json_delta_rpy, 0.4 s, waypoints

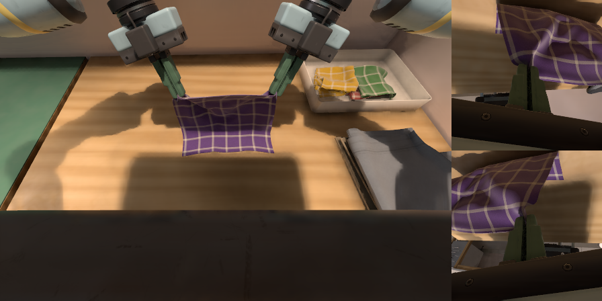R 475 -105 977, -33 32 -89, -10 -95 -30, 2. L 474 99 972, -34 -30 -89, 9 -95 28, 2. Base. Head 0 62. Camera 200 0 1224, 47 0 -88, 0 -100 0

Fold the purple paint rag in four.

{"right": {"position": {"x": 43.3, "y": -2.2, "z": -30.3}, "rotation": {"roll": -0.5, "pitch": -3.3, "yaw": -0.1}, "grip": 0.00}, "left": {"position": {"x": 43.9, "y": 2.8, "z": -30.9}, "rotation": {"roll": 0.4, "pitch": -3.4, "yaw": 0.2}, "grip": 0.00}, "base": {"forward": 0.0, "left": 0.1, "turn_left": 0.0}}
